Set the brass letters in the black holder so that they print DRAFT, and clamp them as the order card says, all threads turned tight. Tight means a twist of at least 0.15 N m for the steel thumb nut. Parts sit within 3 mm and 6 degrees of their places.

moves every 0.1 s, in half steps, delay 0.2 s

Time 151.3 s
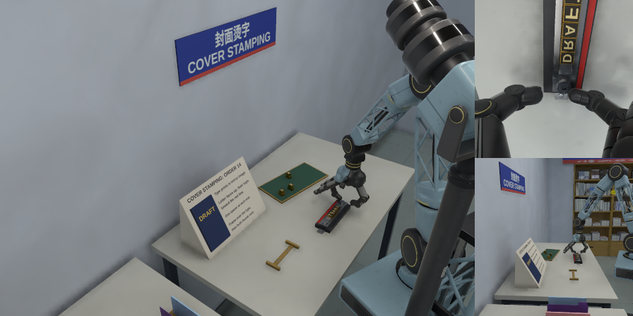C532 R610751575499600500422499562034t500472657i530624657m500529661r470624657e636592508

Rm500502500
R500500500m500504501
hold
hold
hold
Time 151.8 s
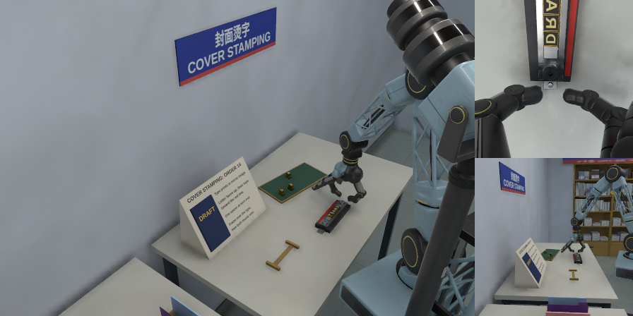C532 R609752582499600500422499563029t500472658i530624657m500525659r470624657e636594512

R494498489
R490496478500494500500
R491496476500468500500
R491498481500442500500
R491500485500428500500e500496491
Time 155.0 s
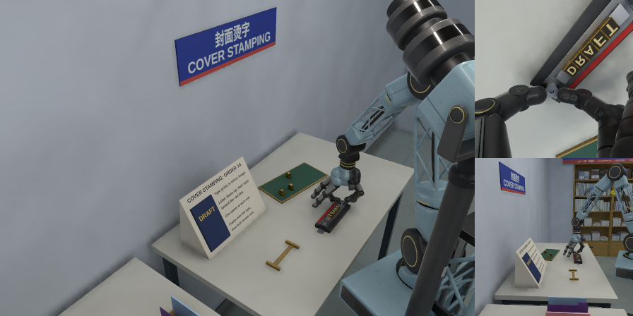C532 R605751575499600500401499512014t500478658i530609669m500515661r470608669e635592507

R502502501500540500500i500492505r500492505
R502500501502538501500i500492504r500492504
R502500501500538500500
R500502500500540500500
R500502500500540500500i500497501r500497501
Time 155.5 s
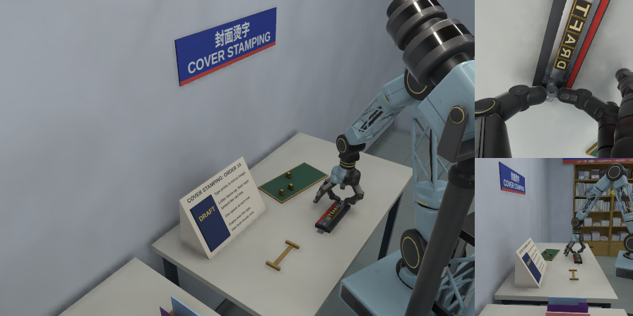C532 R605751575499600500411499546014t500478658i530598675m500515661r470597675e633592507

R500500500500540500500
R500500500500540500500
R500500500500540500500
R500502500500538500500
R500500500500540500500
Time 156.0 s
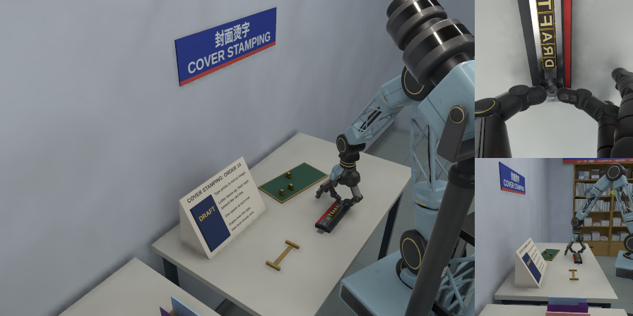C532 R605751575499600500434499575014t500478658i530595676m500515661r470594676e631592506

R500500500500540500500
R500500500500540500500
R500500500500540500500
R500500500500540500500
R503500499500540500500
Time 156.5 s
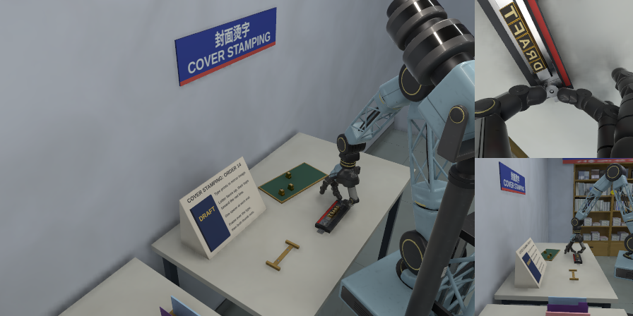C532 R605751575499600500464500593014t500478658i530595676m500515661r470594676e629592506

R503500499500532500500
R503500499500522500500
R501500498500516500500
R501500498500514500500
R501500498500514500500
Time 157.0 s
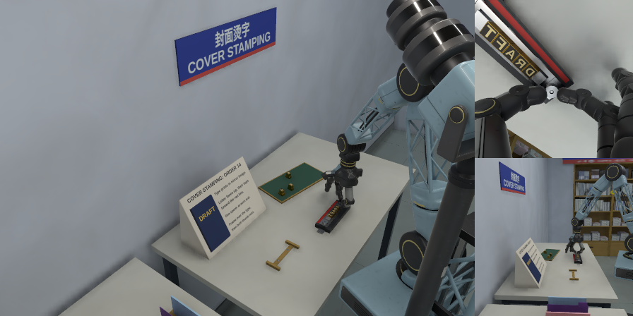C532 R605751576499600500489500599013t500478658i530595676m500514661r470594676e627592505

R501500498500514500500
R500500500500496500500
hold
hold
hold
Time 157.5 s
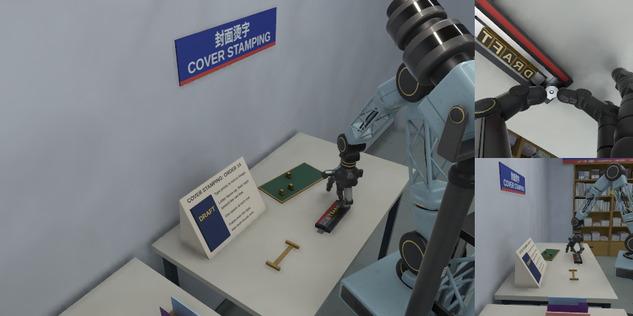C532 R605751576499600500492500600013t500478658i530595676m500514661r470594676e627592505

hold
R500500500500510500500
R500500500500518500500
hold
R500500500500504500500
R500500500500502500500
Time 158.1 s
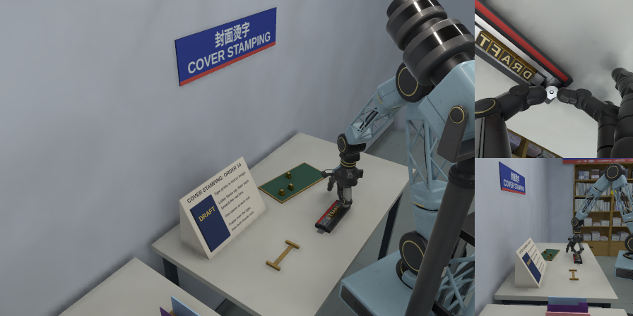C532 R605751576499600500500500600013t500478658i530595676m500514661r470594676e627592505

hold
Rt500513493m500479487
Rt500505498m500492496
Rt500499500m500500501
Rm500501500
Rt500499500
Rt500498500m500502500
Rt500496500i500513493m500506500r500514493
Rt500494499i500520489m500509499r500520489
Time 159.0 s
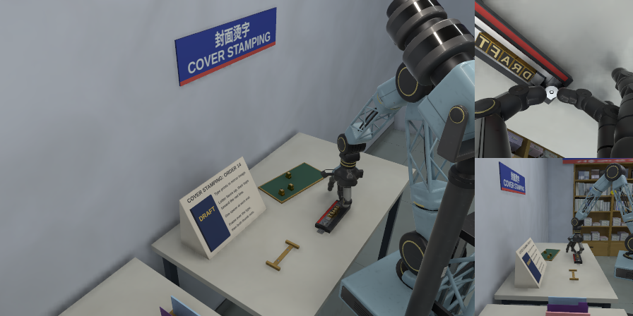C532 R605751576499600500501500600015t500477658i530595676m500515661r470594676e627592505

Rt500494500i500520488m500509499r500520488
Rt500497500i500517488r500516489
Rt500499500i500511491r500512491
Rt500501500i500508494
R500498500r500504496
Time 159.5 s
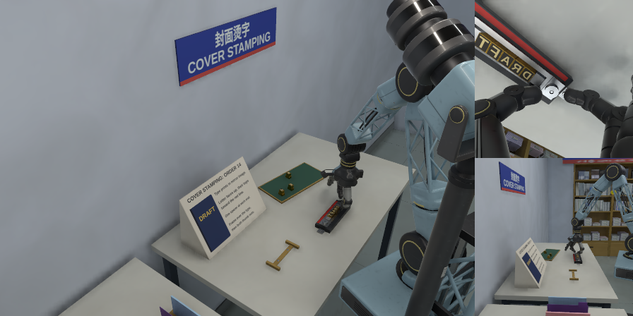C532 R605751576499600500501500600031t500471658i530620660m500525660r470621661e627592505

R500486500
R499472497500496500500
R498462495500480500500r500505496
R493462490500462500500r500505496
R483466479500444500500
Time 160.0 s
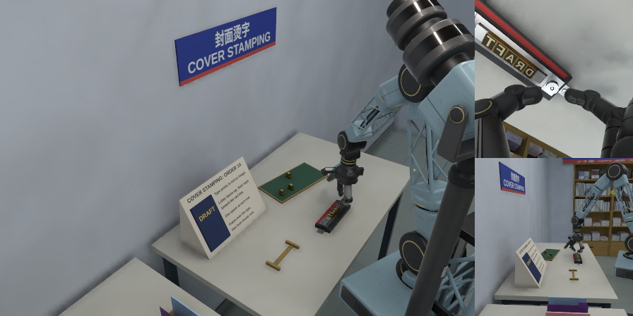C532 R605746575499600500495499600030t500472658i530624657m500525660r470621661e628591501

R474474464502432501500r500502498
R468482455502426501500
R466490454500426500500
R464496453500426500500
R464500453500426500500
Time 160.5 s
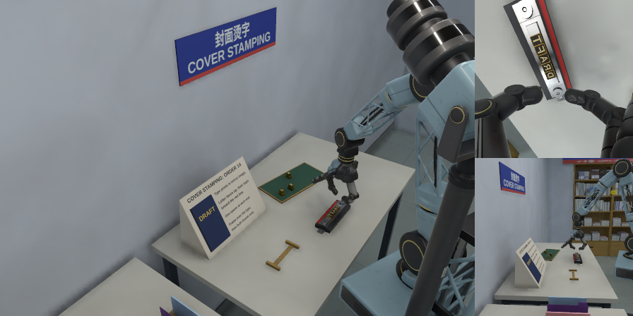C532 R598740566499600501439498579030t500472658i530624658m500525660r470624657e631588491

R465500451499428502500
R465502451499428502500
R466502454499426502500
R466506454499426502500
R469512458499430502500
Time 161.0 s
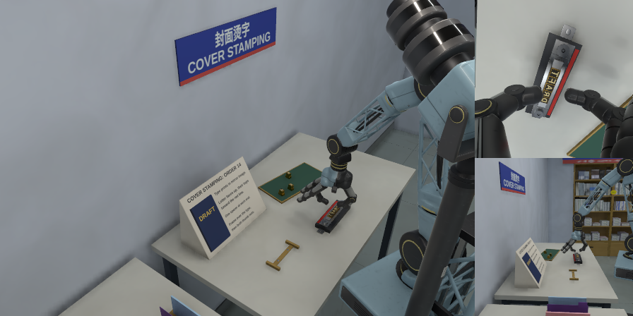C532 R588740553498600501403498522030t500472658i530624658m500525660r470625657e631586486

R471518463501436503500
R479524473499446502500
R488528484499456502500
R494526493499470502500
R498520495499482502500
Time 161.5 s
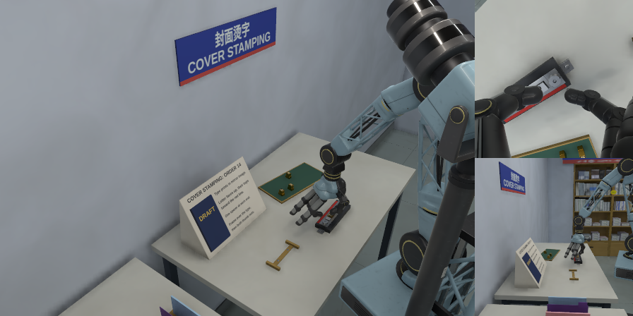C532 R582745545497600499405497468030t500472658i530624658m500525660r470625657e630587488

R501510498500492500500
R502504501500498500500
R500500500
hold
R500500500
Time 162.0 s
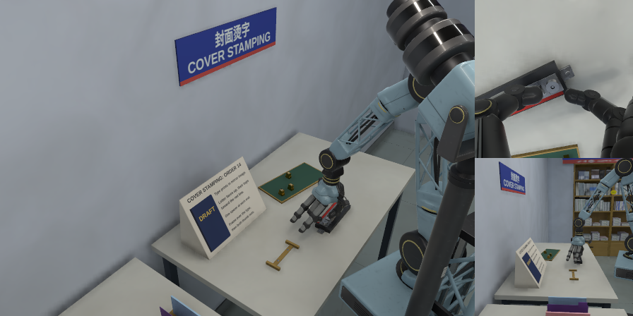C532 R581748545497600499409497460030t500472658i530624658m500525660r470625657e629588490

R501508498501500498500
R501514498502500496500
R501516498502500496500
R500512500
R500506500
hold
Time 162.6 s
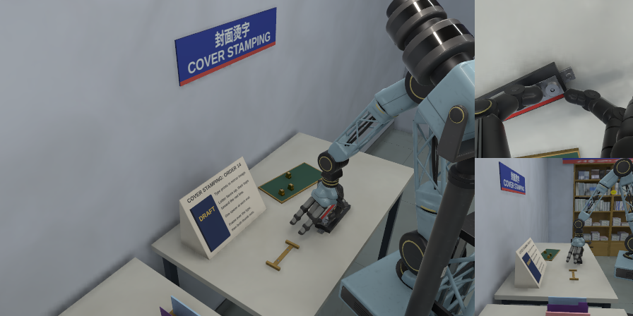C532 R581751544499600500408499460030t500472658i530624658m500525660r470625657e627588493

hold
Rt500502500m500498500
Rt500505500m500495500
Rm500495500
Rt500504500m500495500
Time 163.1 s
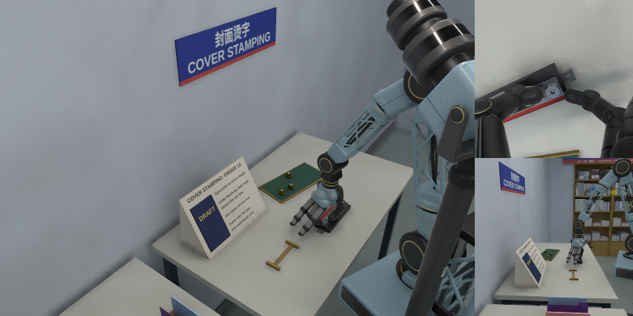C532 R581751544499600500408499460027t500474658i530624658m500524660r470625657e627588493

Rt500503500m500495500
Rt500503500m500495500
Rt500503500m500495500
Rt500504500m500495500
Rt500499500m500495500
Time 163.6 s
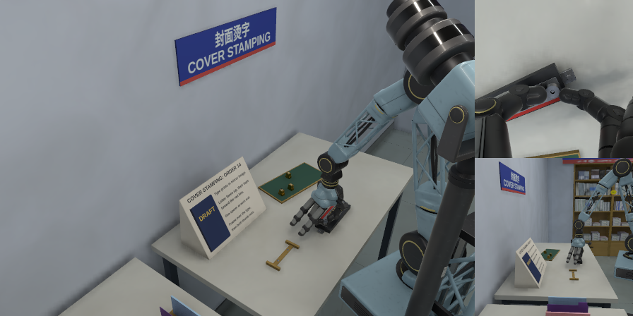C532 R581751544499600500408499460014t500479658i530624658m500516660r470625657e627588493

Rt500505497i500499501m500491495r500497502
Rt500511493i500495504m500482488r500493506
Rt500517490i500492507m500475482r500493506
R500500500501502498500t500516490i500492507r500492506
R500500500501516498500t500518490i500492506m500473482r500492506
R500500500500530500500i500492506r500492506
R500500500500538500500i500493505r500492505
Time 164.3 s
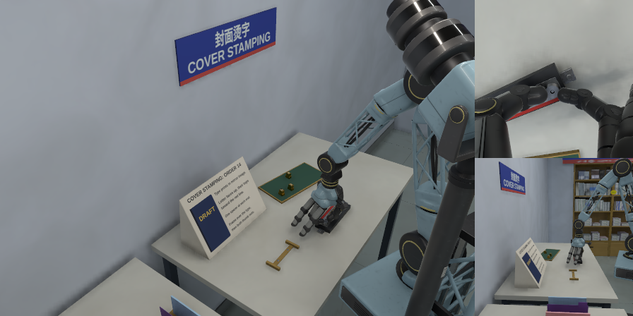C532 R581751544500600500408500461013t500479659i530616664m500515661r470615664e627588493

R500500500500540500500i500493504r500492505
R500500500500540500500i500497502r500492505
R500500500500540500500i500497502r500492505
R500500500500540500500i500496502r500493504
R500500500500540500500i500497501r500496502
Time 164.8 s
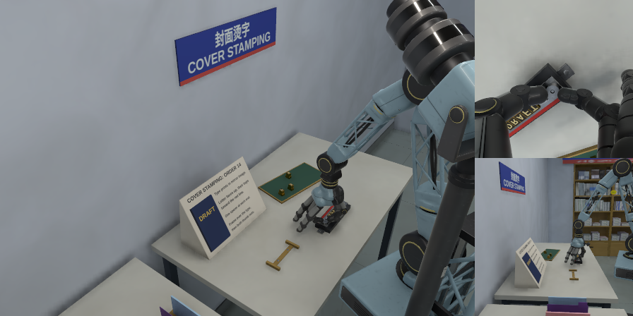C532 R581751544500600500400500495013t500479659i530607671m500516661r470604672e626588492

R500500500500540500500
R500500500500540500500i500496502r500499500
R502500501500540500500i500494503r500498500
R502500501500540500500
R502500501500540500500i500496502r500497501
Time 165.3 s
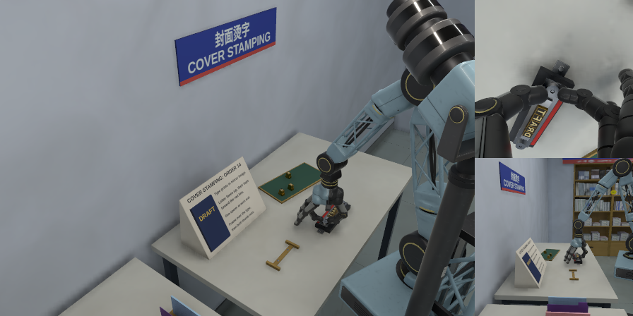C532 R581751545500600500405500531013t500479659i530602673m500516661r470598675e624588491

R502500501500538500500i500496501
R502500501500538500500
R502500501500540500500
R502500501500540500500
R502500501500540500500
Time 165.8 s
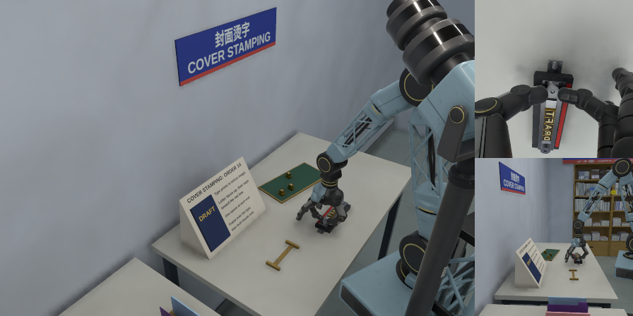C532 R581751545500600500422500562013t500479659i530594676m500516661r470595676e623588491

R502500501500540500500
R502500501500538500500
R502500501500530500500
R502500501500520500500
R502500501500516500500
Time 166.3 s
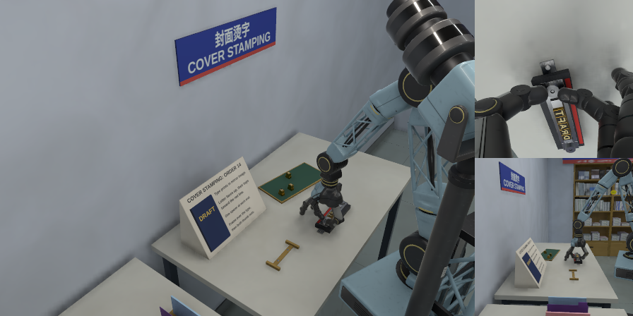C532 R582751545500600500448500585013t500479659i530594676m500516661r470595676e623588490

R502500501500514500500
R502500501500514500500
R502500501502514501500
R500500500500496500500
hold
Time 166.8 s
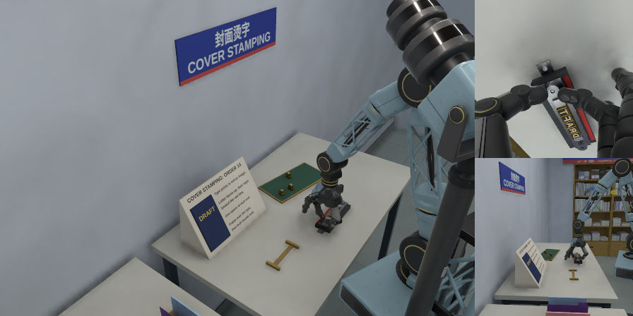C532 R582751545500600500460500591013t500479659i530594676m500515661r470595676e622588490

hold
hold
hold
R500500500500508500500
R500500500500516500500
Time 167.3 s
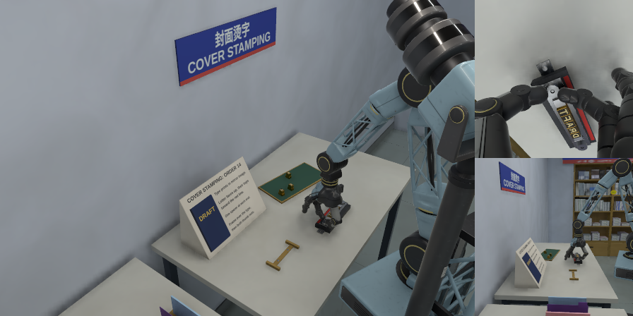C532 R582751545500600500457500590013t500479659i530594676m500515661r470595676e622588490

R500500500500512500500
R500500500500506500500
hold
hold
Rt500513492m500478487
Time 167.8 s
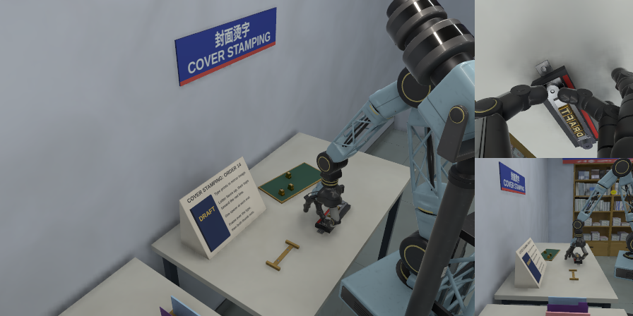C532 R582751545500600499464501593013t500479659i530594676m500515661r470595676e622588490

Rt500505497m500492496
Rt500499500m500500501
Rm500501500
Rt500499500
Rt500498500m500502500
Rt500497500i500510495m500504500r500510495
Rt500495499i500520489m500507499r500519489
Rt500493499m500509499r500520488
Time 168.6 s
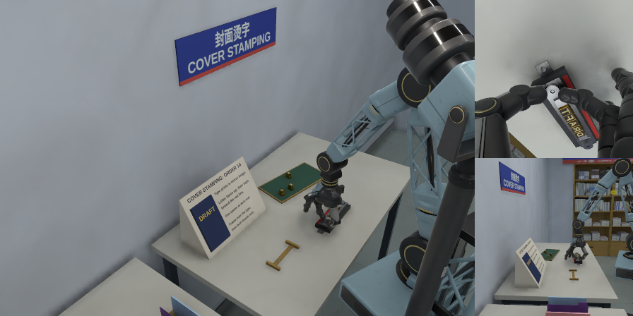C532 R582751545500600499465501594017t500477659i530596675m500517661r470596675e622588490

Rt500493499i500515491m500508499r500518488
Rt500496500i500511492r500513491
Rt500498500i500509493r500508494
Ri500506495r500504496
hold
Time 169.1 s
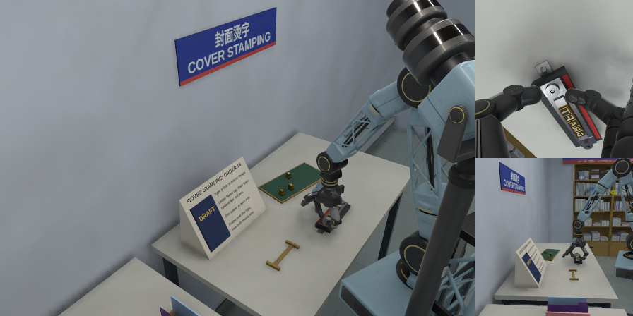C532 R582751545500600499465501594033t500470658i530621660m500527660r470623659e622588490

R500498500
R500486500
R500470500
R500448500r500501500
R500432500
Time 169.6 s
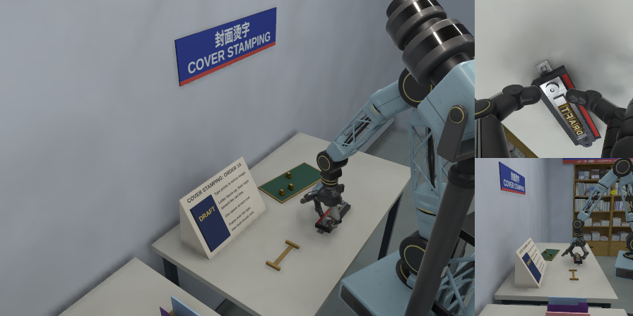C532 R582748545500600500465500594034t500470658i530624657m500527660r470624657e624588488

R500414500i500500499
R500406500
R500414500i500501499
R500430500i500503497
R499450502i500503497
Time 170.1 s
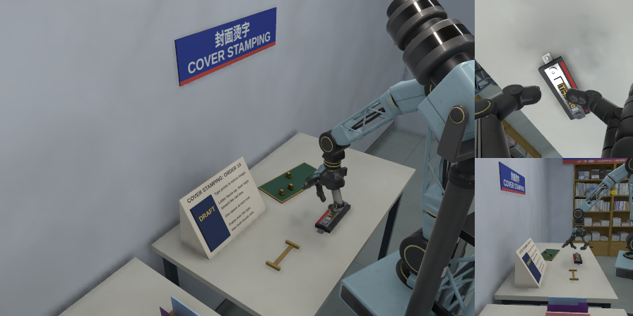C532 R582726545500600500465500594034t500470658i530621661m500527660r470625657e635584472

R499466502i500505496
R499484502i500503497
hold
Ri500504496
hold
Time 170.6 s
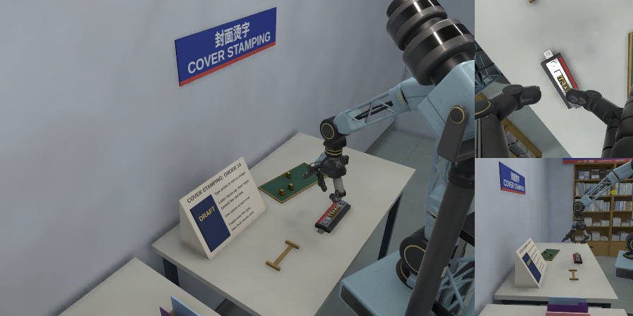C532 R582718545500600500465500594034t500470658i530620661m500527660r470625657e638584468

Ri500505496
Ri500505496
hold
Ri500501499
Ri500501499
hold
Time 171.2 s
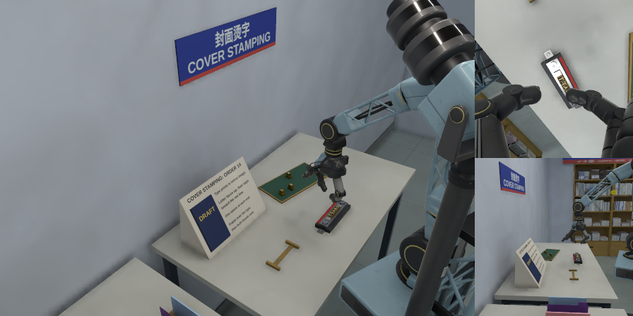C532 R582718545500600499465500594034t500470658i530624658m500527660r470625657e638584468

hold
hold
hold
hold
hold
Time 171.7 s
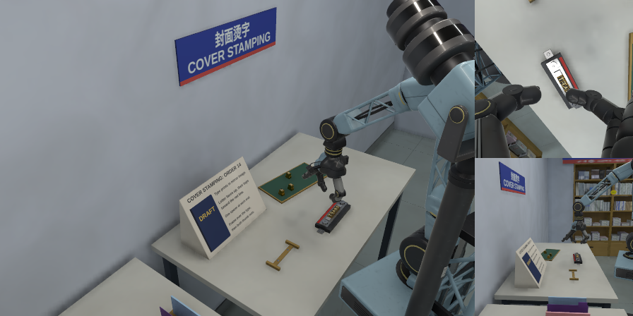C532 R582718545500600499465501594034t500470658i530623658m500527660r470625657e638584468

hold
hold
hold
hold
hold
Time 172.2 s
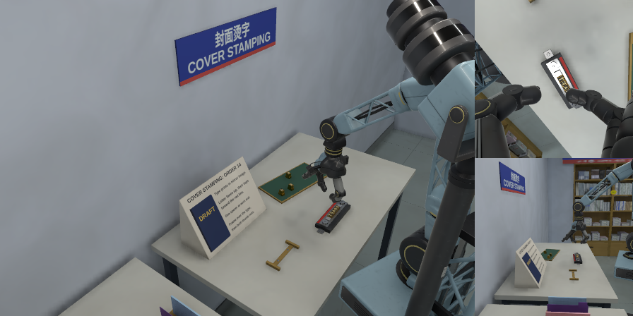C532 R582718545500600499465501594034t500470658i530623658m500527660r470625657e638584468

done
